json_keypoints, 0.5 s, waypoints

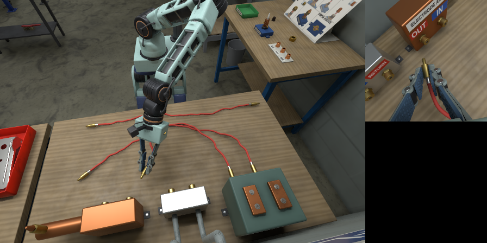R 658 -22 966, 52 -25 -82, -44 -90 0, 15. Base. Camera 907 104 1592, -57 3 -82, 7 100 -2
{"arm": {"points": [595.5, 8.1, 1064.4, 665.4, -5.8, 966.2, 650.0, -37.5, 966.1]}, "base": [0.0, 0.0, 0.000]}

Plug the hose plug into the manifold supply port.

{"arm": {"points": [571.2, 90.7, 1062.3, 640.9, 96.3, 964.2, 639.3, 76.3, 964.0]}, "base": [0.0, 0.2, 0.000]}
